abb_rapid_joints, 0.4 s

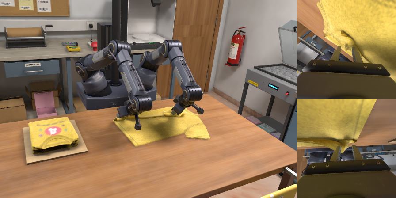R joints -25 68 -36 60 12 112 -4, 446 -130 43, -78 -7 -62, 9 -100 0, 36. L joints -17 66 -20 52 -3 110 39, 488 150 43, -69 12 -72, 33 -83 -46, 36. Torso joints 502. Base. Camera 1524 -568 672, -80 43 -42, 44 90 7
T_ROB_R: MoveAbsJ [-24.9,68.2,-35.9,59.9,11.8,112.0,-3.9], vmax, fine, tool0;
T_ROB_R: g_MoveTo 36.1;
T_ROB_L: MoveAbsJ [-16.7,66.1,-20.2,52.2,-2.9,109.9,39.5], vmax, fine, tool0;
T_ROB_L: g_MoveTo 36.1;
Set_torso [502.1];
Set_base [0.0,0.0,0.0];

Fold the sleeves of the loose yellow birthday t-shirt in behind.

T_ROB_R: MoveAbsJ [-26.9,64.2,-36.6,63.0,11.5,106.3,-3.9], vmax, fine, tool0;
T_ROB_L: MoveAbsJ [-17.7,62.6,-19.6,54.5,-4.7,105.4,35.8], vmax, fine, tool0;
